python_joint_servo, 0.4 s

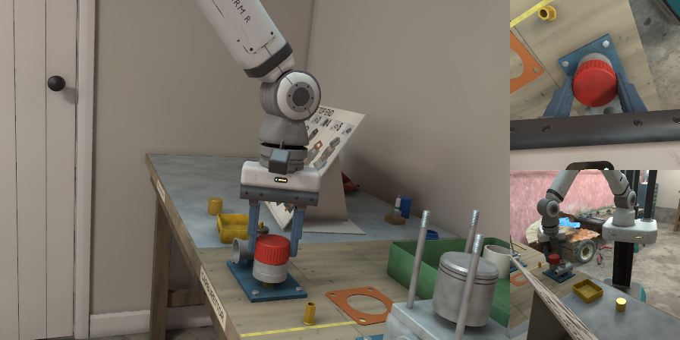R joints 25 42 96 0 42 -69, 579 -243 72, 0 0 -100, -69 72 0, 51. Torso joints 484. Camera 123 -641 307, 70 69 -20, 71 -69 10
arm.servo_j([0.436, 0.737, 1.670, -0.002, 0.734, -1.203])
arm.gripper.move(0.051)
torso.move(0.484)

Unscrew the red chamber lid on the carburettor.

arm.servo_j([0.435, 0.736, 1.673, -0.001, 0.732, -2.122])
arm.gripper.move(0.041)
